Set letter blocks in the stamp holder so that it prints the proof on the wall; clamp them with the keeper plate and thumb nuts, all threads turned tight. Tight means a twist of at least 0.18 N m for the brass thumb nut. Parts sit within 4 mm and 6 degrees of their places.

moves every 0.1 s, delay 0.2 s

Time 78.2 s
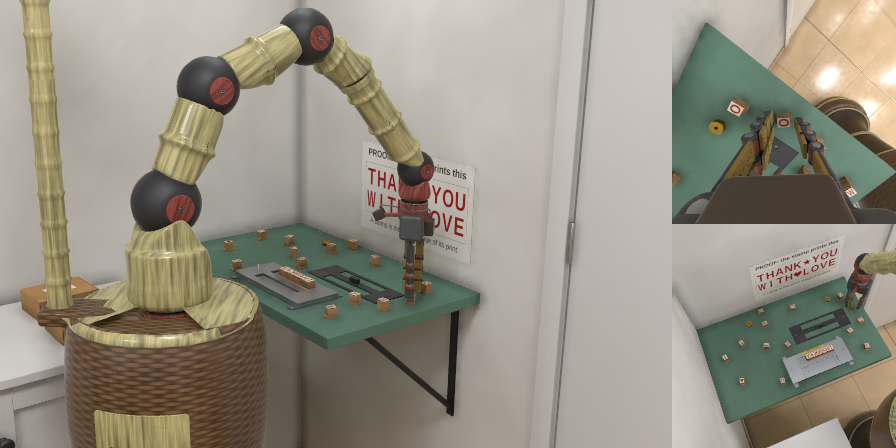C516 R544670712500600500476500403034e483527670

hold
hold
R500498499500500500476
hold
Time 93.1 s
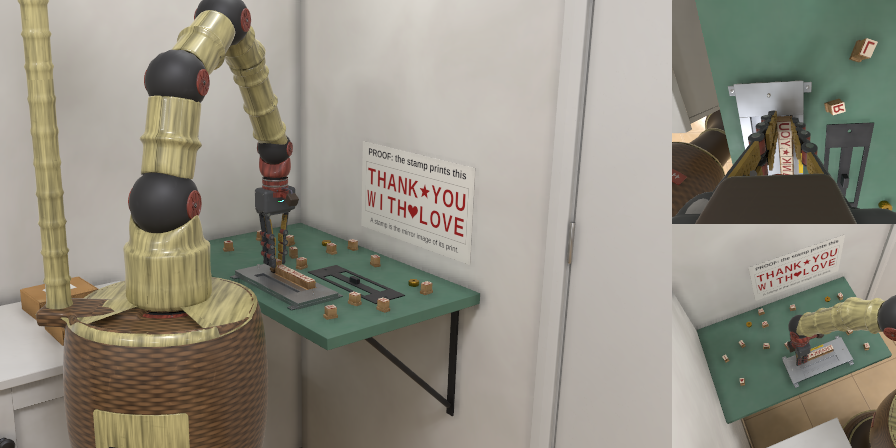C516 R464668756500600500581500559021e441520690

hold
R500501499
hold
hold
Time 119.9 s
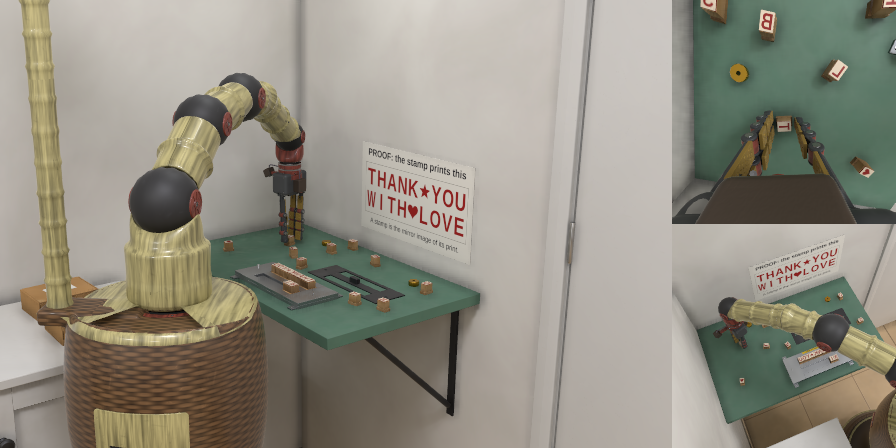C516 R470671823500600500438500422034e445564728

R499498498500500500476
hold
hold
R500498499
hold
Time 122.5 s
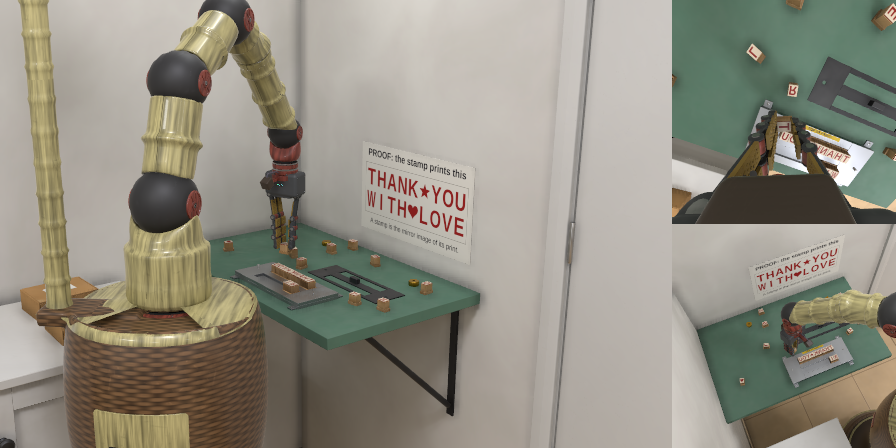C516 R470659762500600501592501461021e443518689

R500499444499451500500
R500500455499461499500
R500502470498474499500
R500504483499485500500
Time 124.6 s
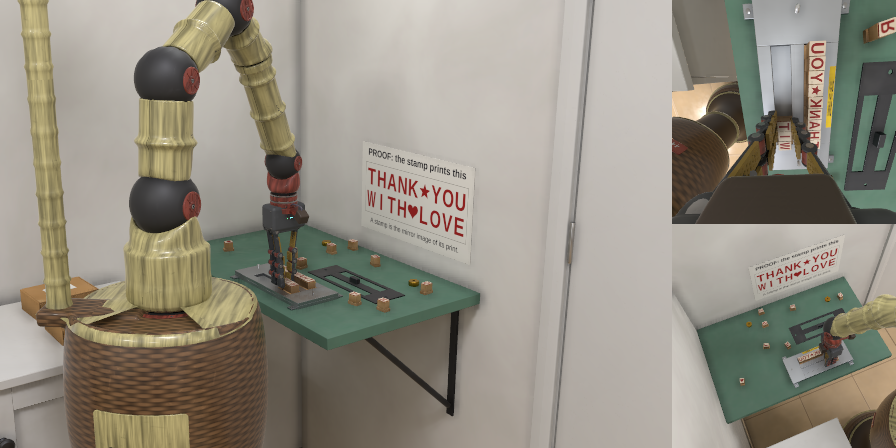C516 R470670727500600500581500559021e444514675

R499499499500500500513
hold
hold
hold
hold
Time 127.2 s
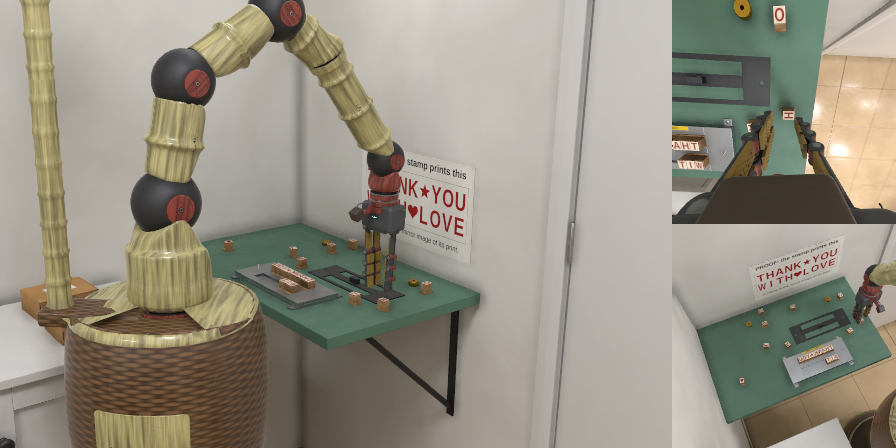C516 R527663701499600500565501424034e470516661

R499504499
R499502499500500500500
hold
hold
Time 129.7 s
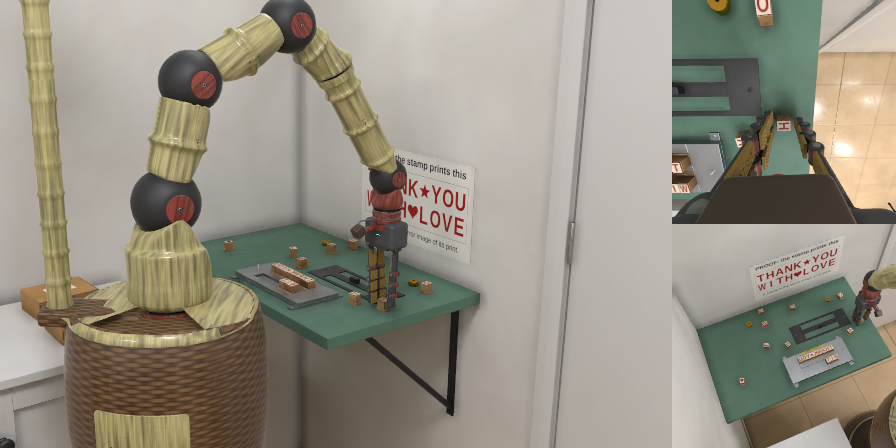C516 R528672701500600500562500422034e474521664

hold
hold
hold
hold
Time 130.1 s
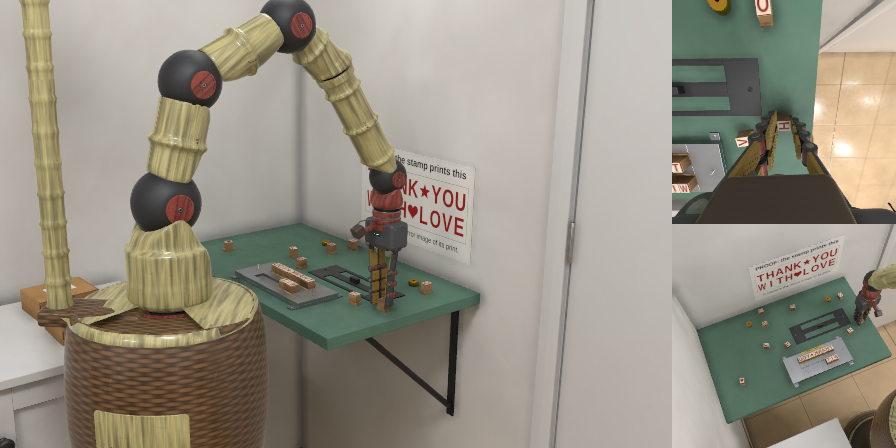C516 R528672701500600500562500422022e474521664

hold
hold
R499485500
R497472500500499500500
R490466504500493500500
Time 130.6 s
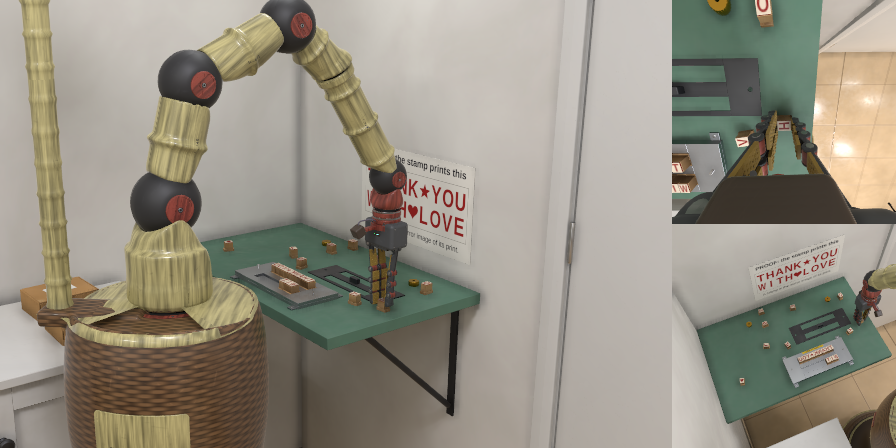C516 R528672701500600500562500422021e474521664

R479473508500486500500
R463482517500474500500
R449490524500465500500
R442496528500460500500
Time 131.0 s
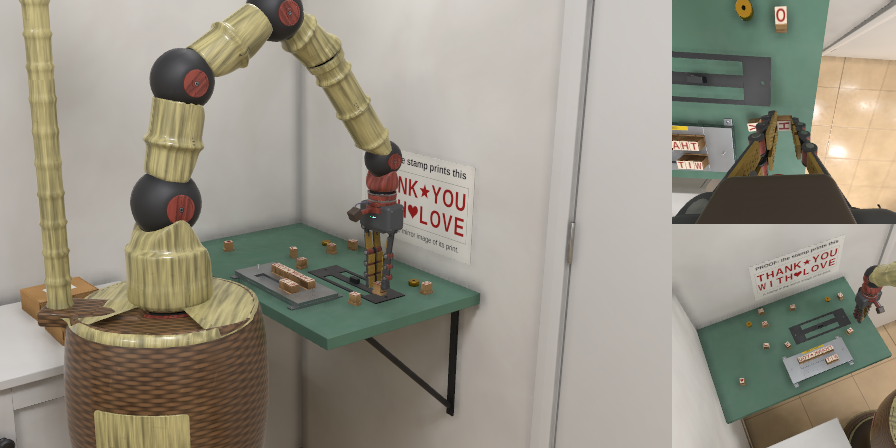C516 R524661702500600500570500428021e467514661

R441498528500458501500
R441499527500458502500
R441499527501458502500
R441499527501458501500
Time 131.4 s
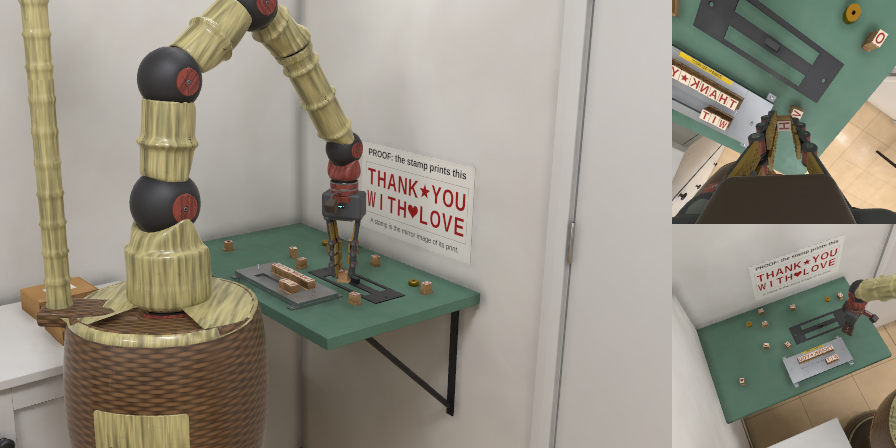C516 R505659712501600499594499466021e455510665

R442499526501459501500
R450499523501465501500
R461500518500472502500
R475502511500482502500
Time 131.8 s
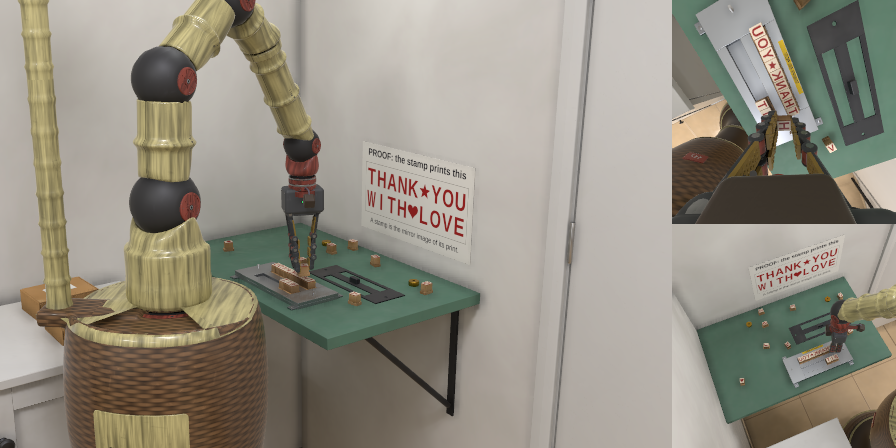C516 R482659724501600499597499525021e445509669

R486504507501490501500
R494504502501496501500
R498504500
hold
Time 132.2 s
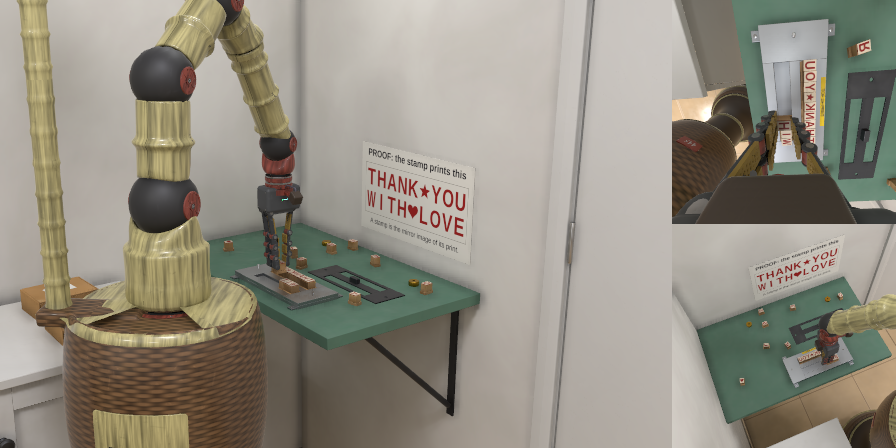C516 R467660731500600499582500557021e440510672

R501501499
hold
R500499499
hold
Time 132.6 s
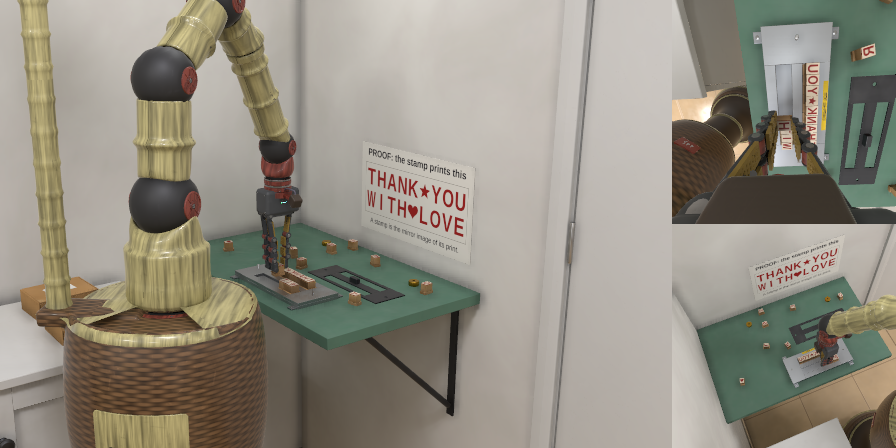C516 R467662731500600500581501559021e441510673

hold
hold
hold
R501499499
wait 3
R500504499
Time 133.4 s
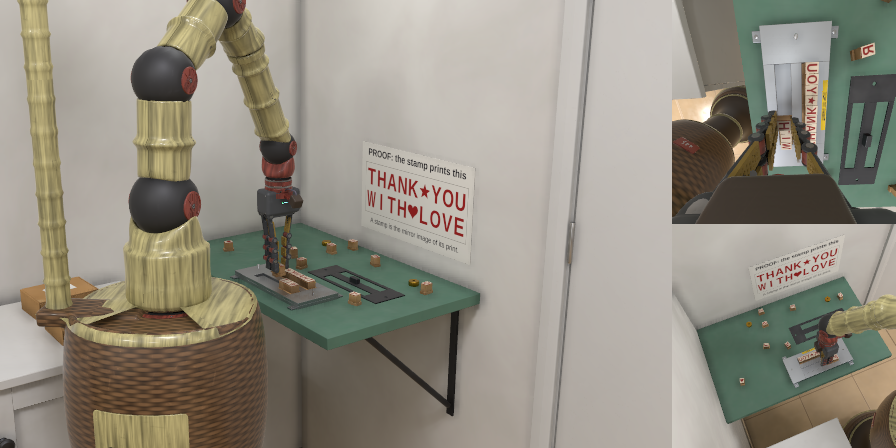C516 R467662732500600500581501559021e441511673

R500511498
R500514498
R501512498
R501509498
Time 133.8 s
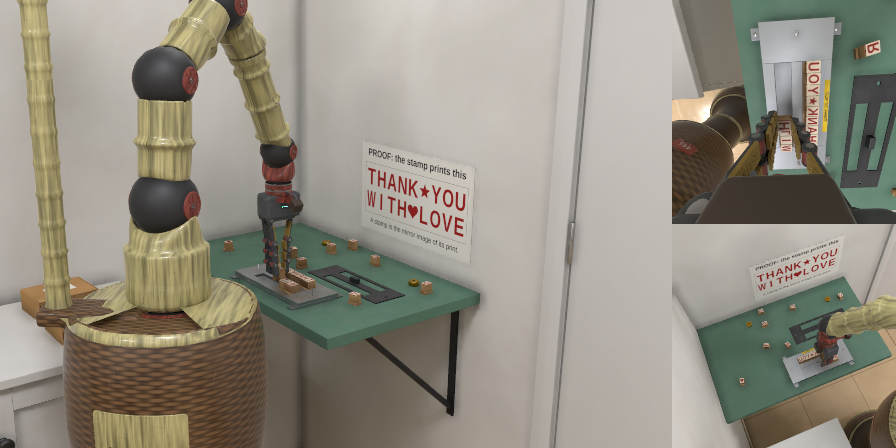C516 R467665731499600499581501559021e442512675

R501507498
R501504499
R500503498
hold
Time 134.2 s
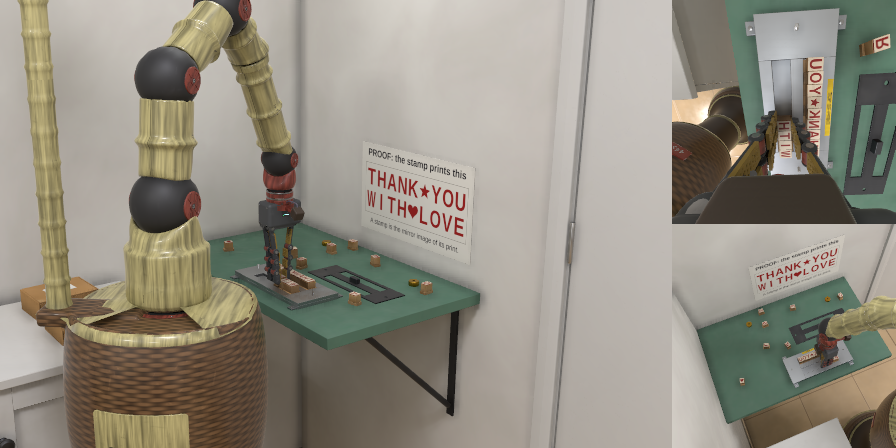C516 R468669731500600500581501559021e443514677

hold
R499499498500499500513
hold
R500499499500500500500
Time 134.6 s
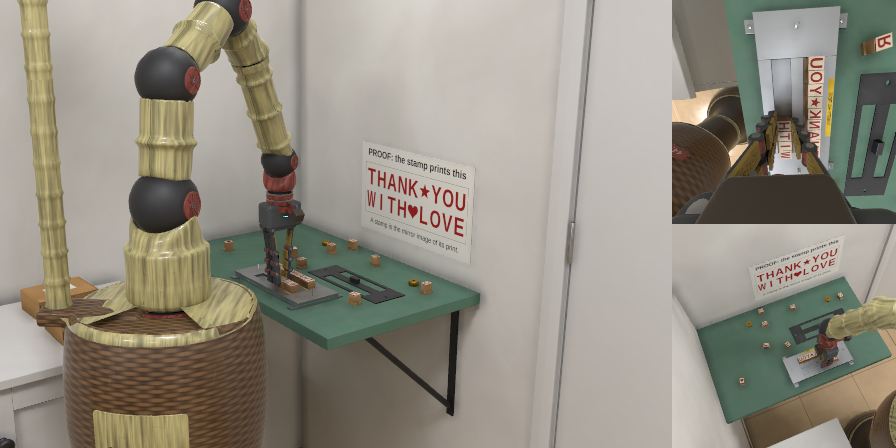C516 R468670731500600500581500559021e443515678

hold
R500499499
hold
hold
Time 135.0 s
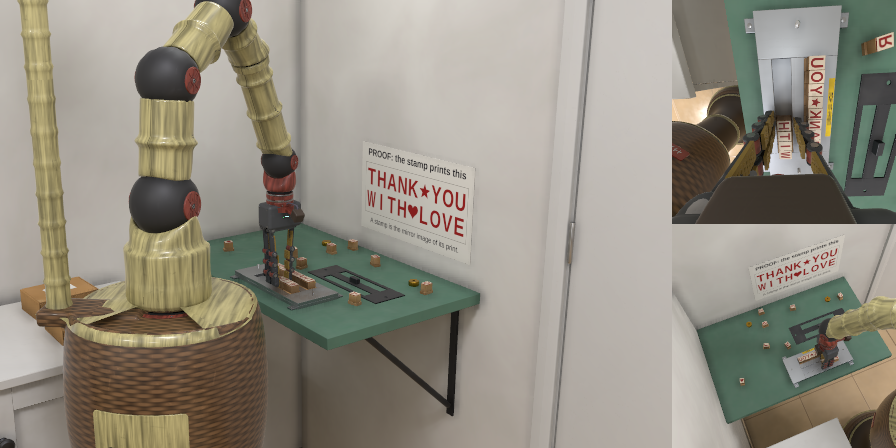C516 R468670731500600500581500559034e443515678

hold
R499489499
R499479501
R496476508500501500500
R491481517500502500500
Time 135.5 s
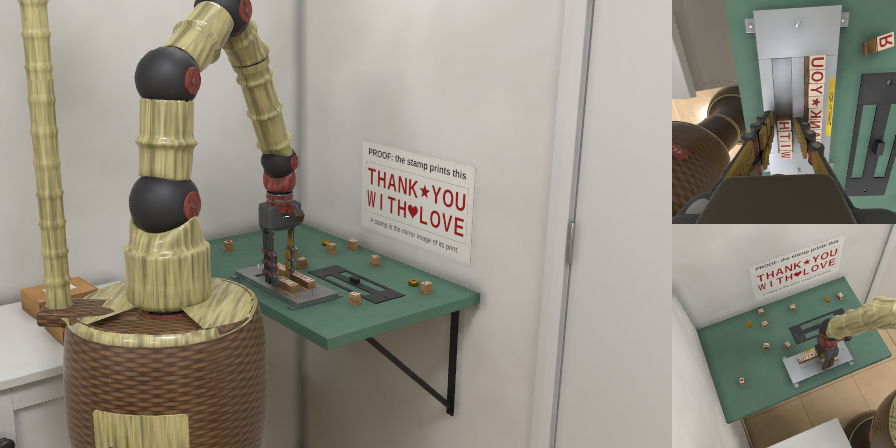C516 R468669731500600500581500559034e443514677

R483488534500503500500
R476494546500505500500
R472497553500506500500
R471499553500506500500
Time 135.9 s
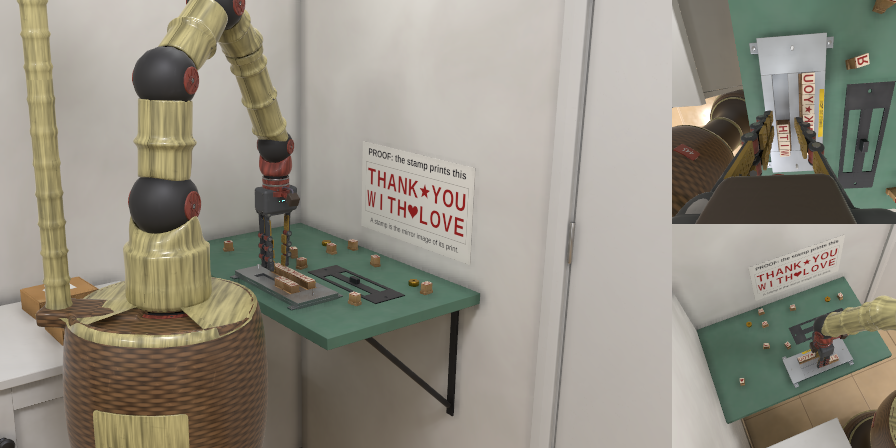C516 R464661738500600500582500557034e440512677

R472498552501505501500
R473498552501505501500
R473498552501506500500
R472499553501506500500
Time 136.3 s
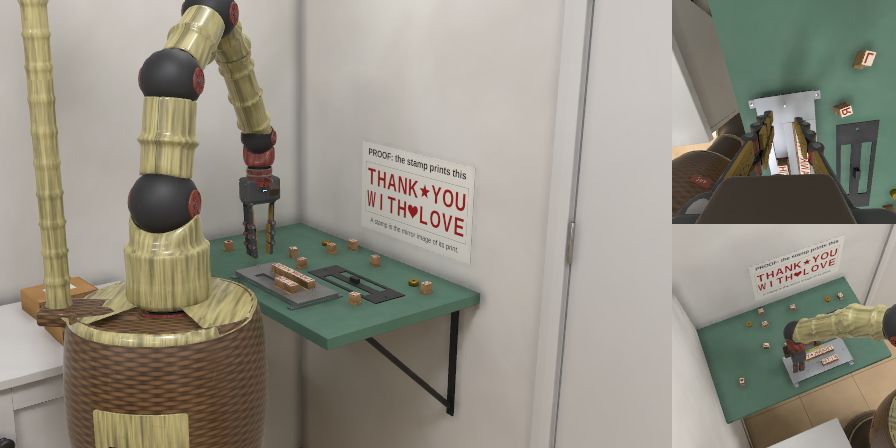C516 R453661760500600499587500550034e435518689

R472499553501506501500
R473499553501505501500
R473499552501505500500
R474499551502505500500
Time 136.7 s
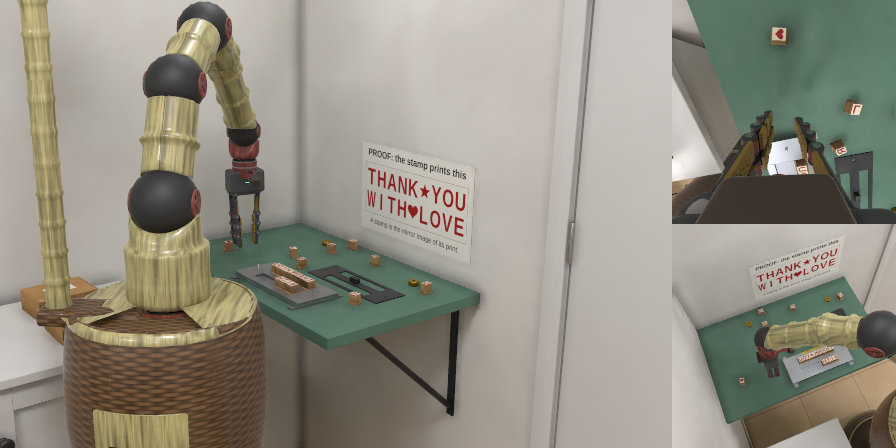C516 R442661783500600499590500543034e430526702

R478500544502505500500
R483501534501504501500
R489505521
R495507511502501501500
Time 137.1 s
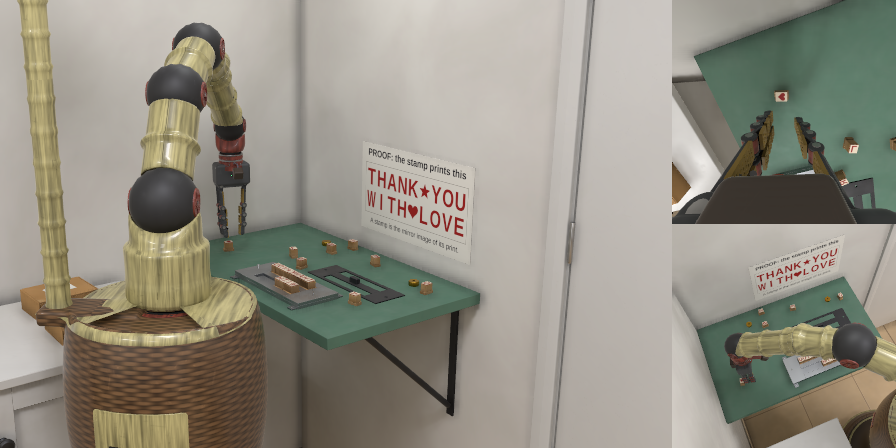C516 R431661804501600499593500536034e425537714

R499509503
R501507500
R501505499500500500500
hold
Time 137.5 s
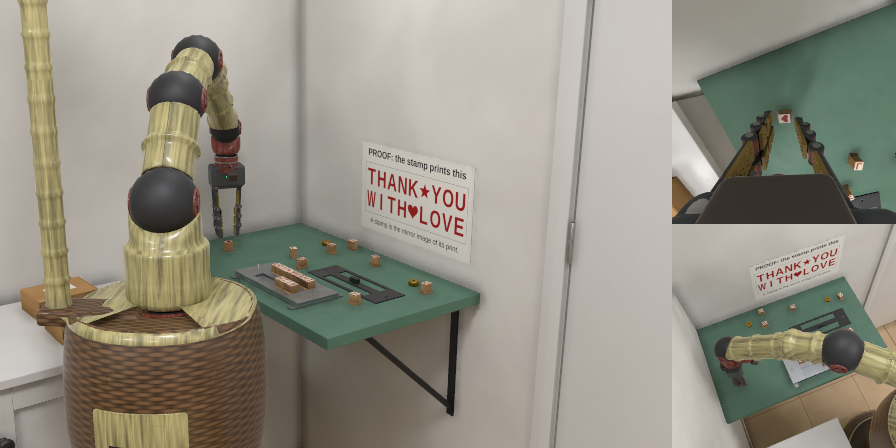C516 R428664810500600500594500534034e424543719

hold
hold
hold
hold
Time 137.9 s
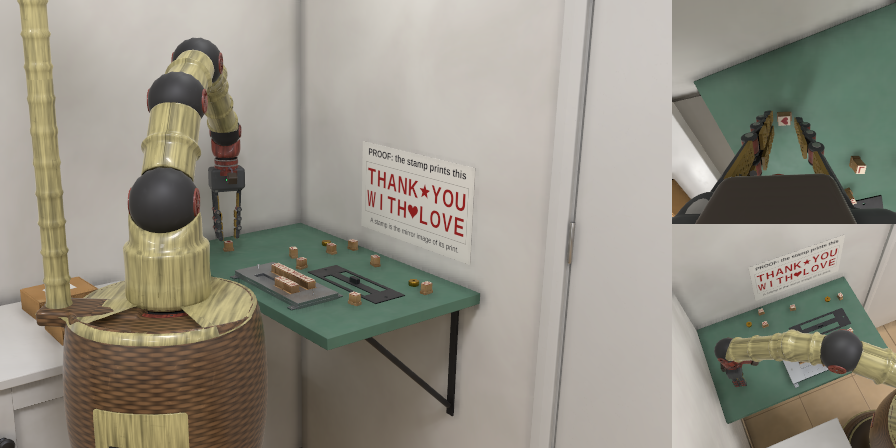C516 R428666810500600499594500534034e424544719

R501499499
R502499499
hold
hold
hold
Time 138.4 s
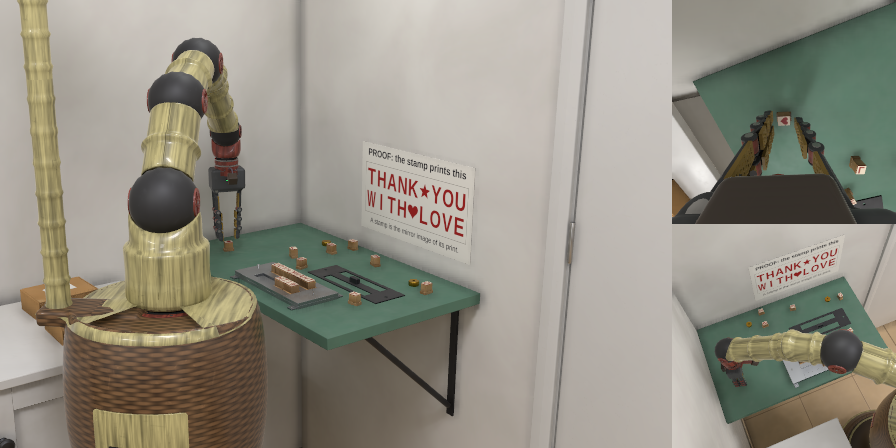C516 R428666810500600499594500534034e424544720

R501504498501499500500
R501511499
R501513499500499500500
R501509500500499500500
hold
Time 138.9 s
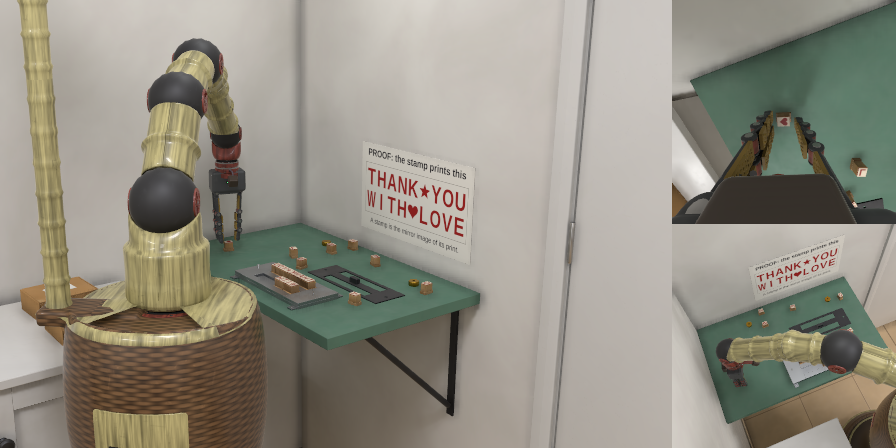C516 R428669810500600500594500535034e424545720

hold
hold
hold
R501499499500500500476
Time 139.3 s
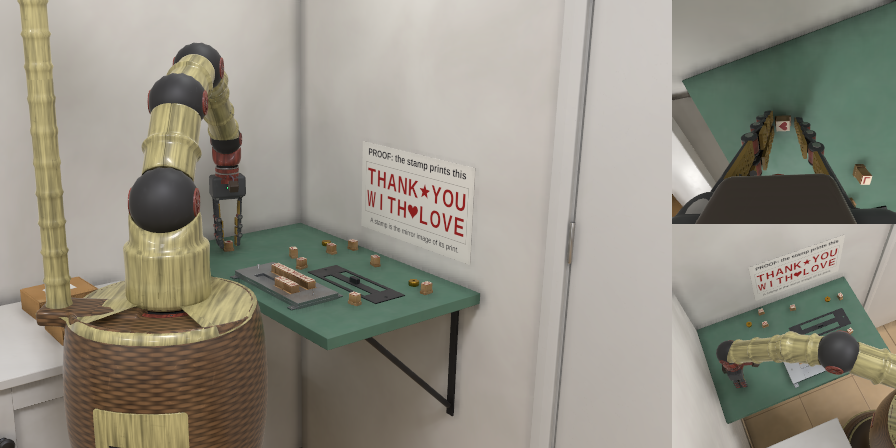C516 R428671811500600500593500535034e424547721

hold
hold
hold
hold
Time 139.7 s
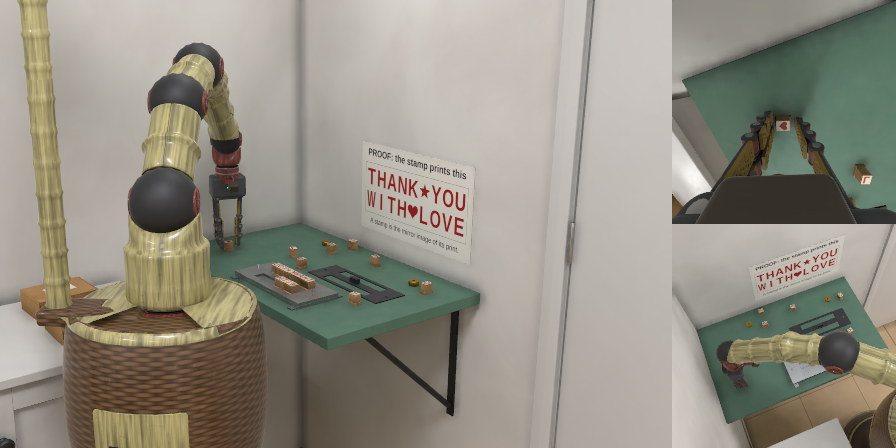C516 R429671811500600500593500535034e424547721

hold
hold
hold
hold
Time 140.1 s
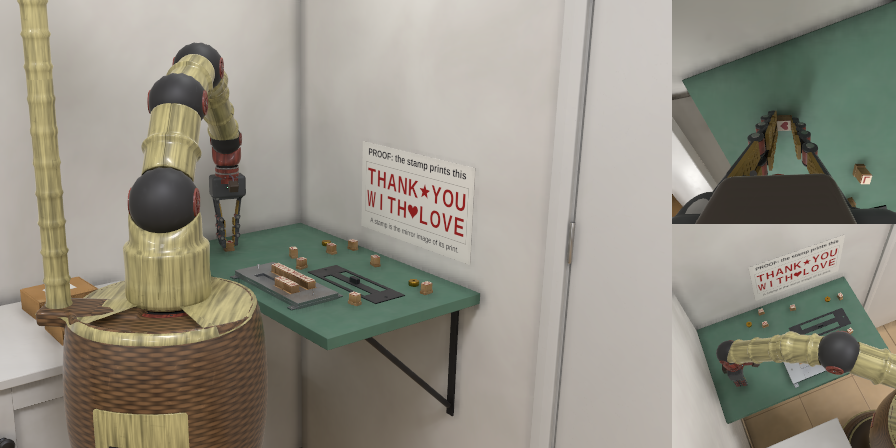C516 R429671810500600500593500535022e424547721

hold
hold
hold
R500485499
R501472497
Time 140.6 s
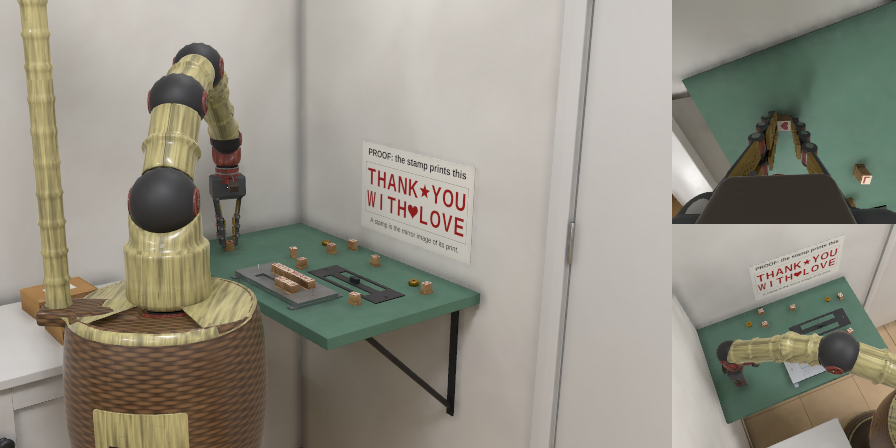C516 R429671811500600500593500535021e424547721

R505466490500499500500
R511473478500498500500
R520483462500496500500
R526490448499495500500
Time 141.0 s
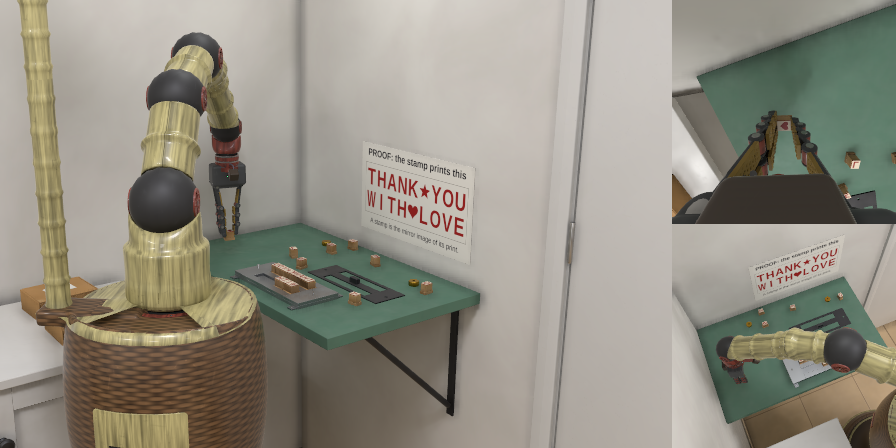C516 R429662808500600500593500536021e424541718

R530495440499494501500
R530496439499494500500
R530498440499494500500
R530499440499494500500
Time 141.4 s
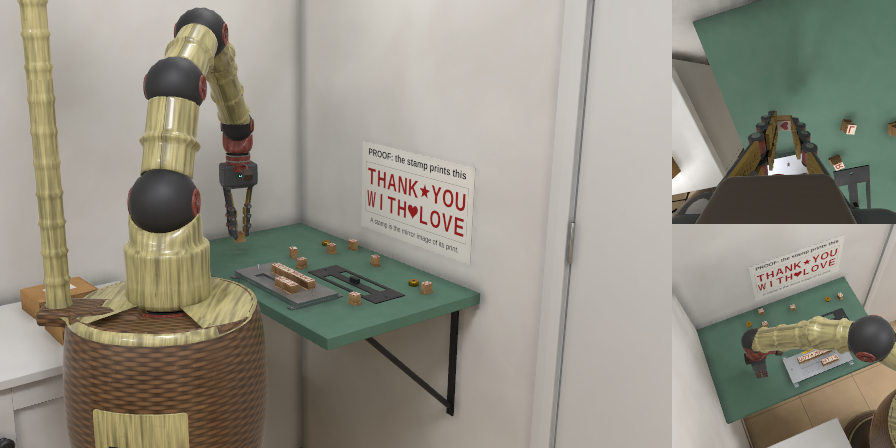C516 R438659790500600501591500542021e429528705

R530499440499494500500
R530498440499494499500
R530498440499494499500
R529498441499494499500
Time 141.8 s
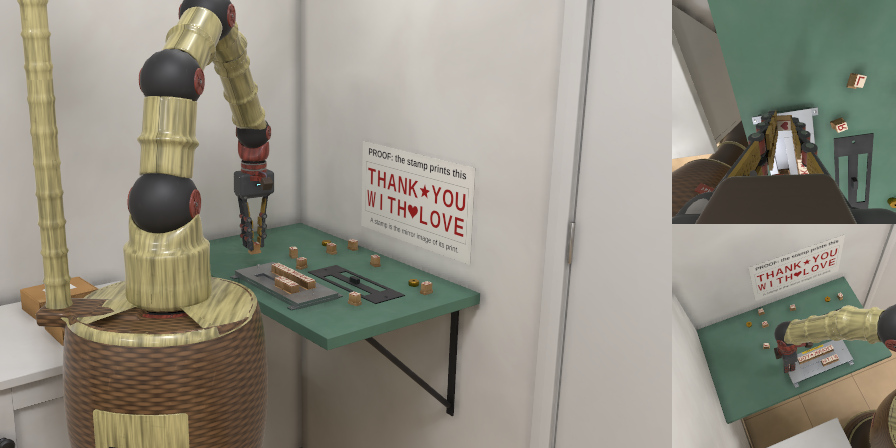C516 R451659763499600501586500551021e434518690

R525499449499495500500
R520500460499496500500
R513503474498497499500
R507504486
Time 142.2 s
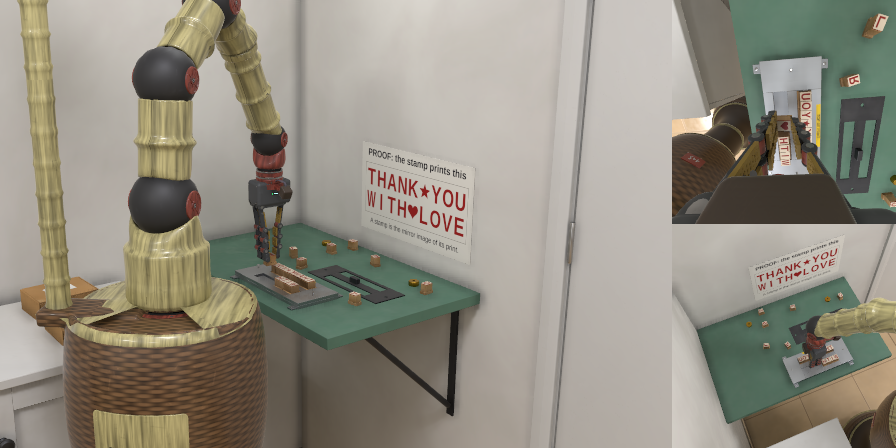C516 R461659742499600501583500557021e438511677

R503504495499499499500
R500504498
R500503498
hold
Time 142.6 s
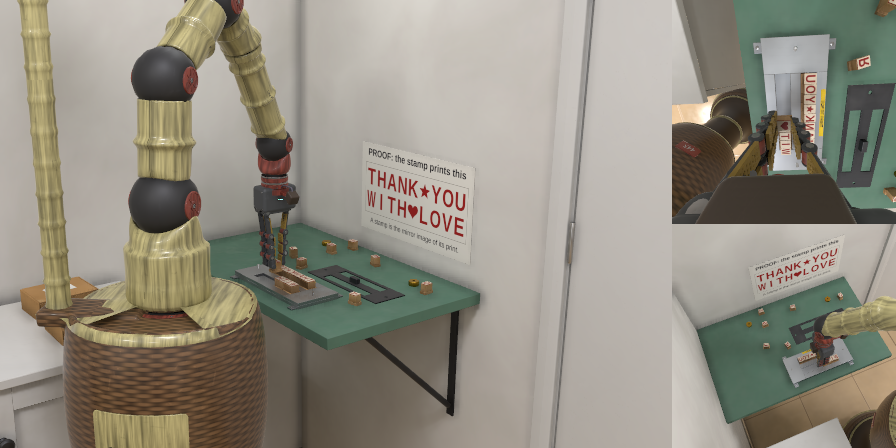C516 R465661735500600499581500559021e440511674

R500499499
hold
hold
hold
hold
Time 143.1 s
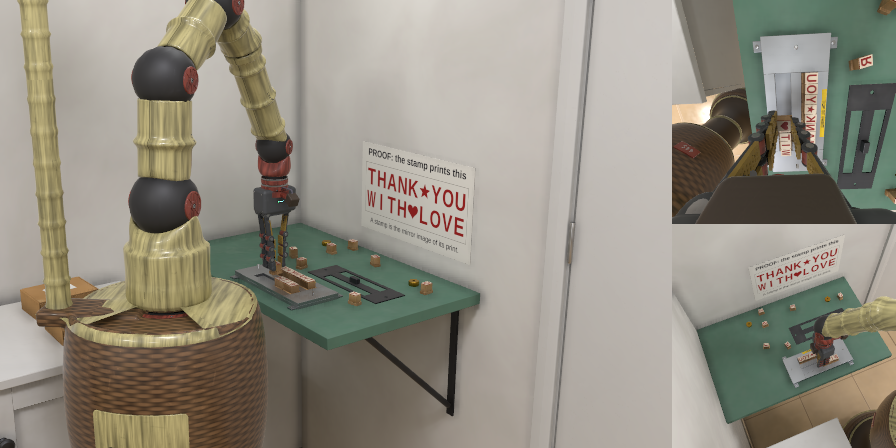C516 R465662735500600500581500559021e440511675

R499498499
hold
R499499499
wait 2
R500504499
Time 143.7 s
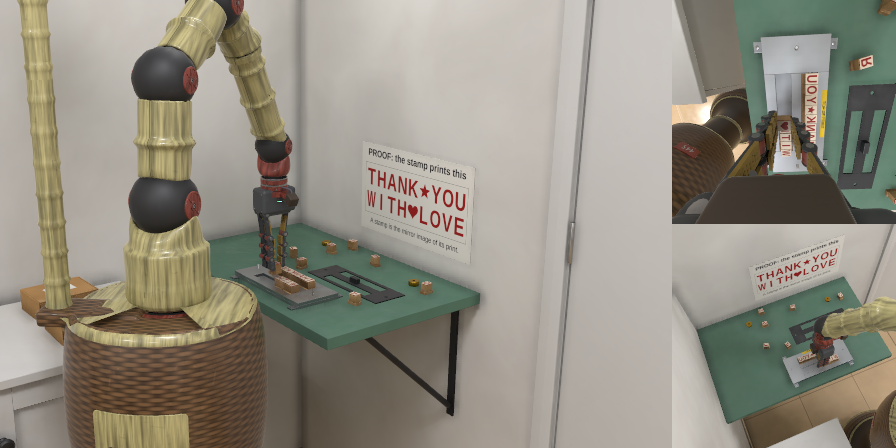C516 R464662735500600500581500559021e440511675

R500511499
R500514499
R501512499
R501509498
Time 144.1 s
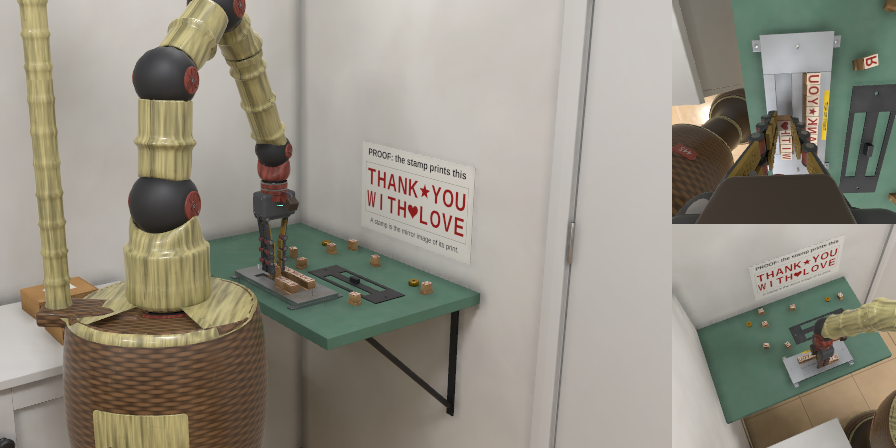C516 R464665735500600499581500559021e440512676

R502506497
R501504498
R500502498
R500501499
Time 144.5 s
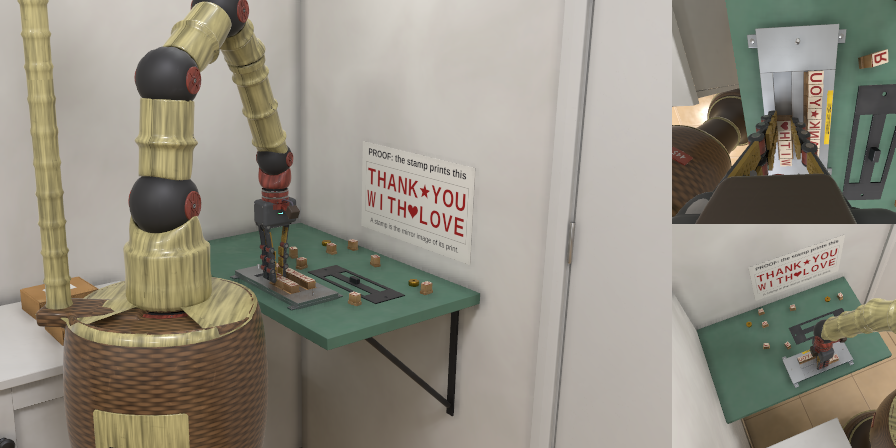C516 R465669735500600500581500559021e442515679

hold
hold
R500499499500500500513
hold
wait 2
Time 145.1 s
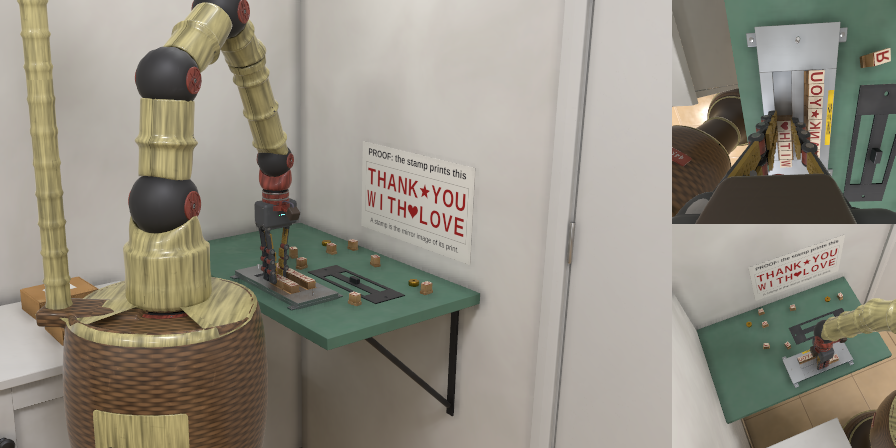C516 R465670735500600499581500559021e442515680

hold
hold
hold
hold
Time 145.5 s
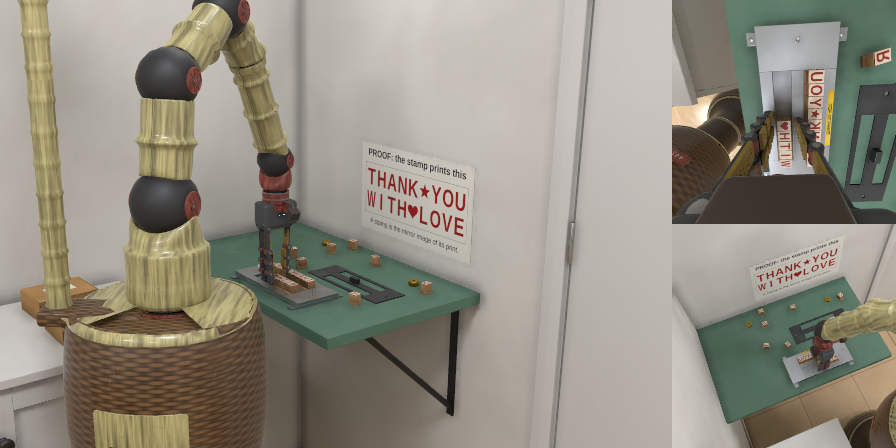C516 R465670735500600499581500559034e442515680

R500489499
R500480501500501500500
R501476509501508500500
R502481519500517500500
R504488536500532500500
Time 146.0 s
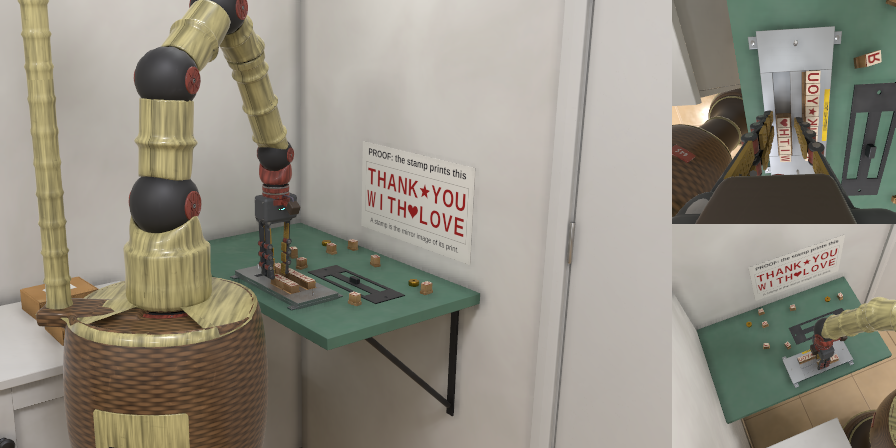C516 R465665735500600500582500558034e441513677

R506494550500544500500
R507497558500550500500
R507499557500551500500
R507499556501552500500
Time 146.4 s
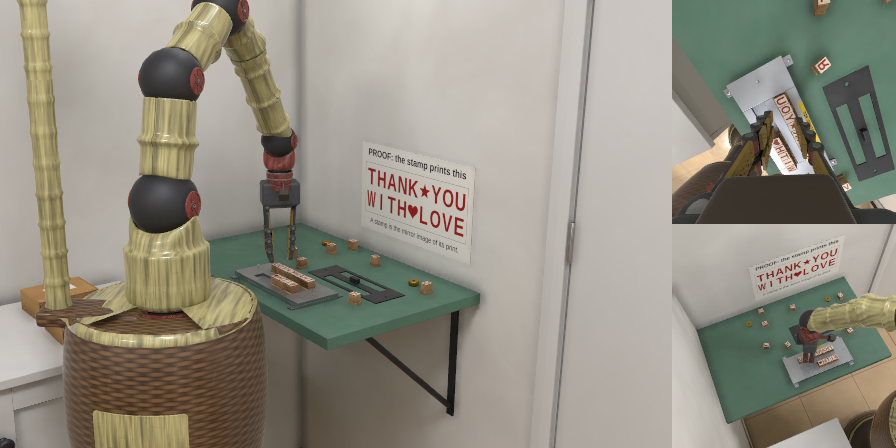C516 R467661751500600500599500513034e442515683

R507498556501552500500
R507498557501552500500
R507499556501550499500
R506500548501543499500
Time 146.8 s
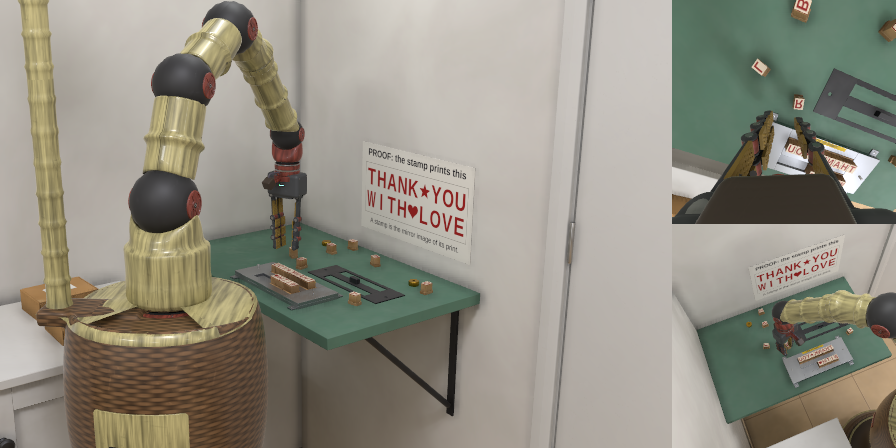C516 R471661775499600499582500443034e444525697

R505501537501534499500
R503504523501523500500
R501507512502513500500
R500508504502506500500
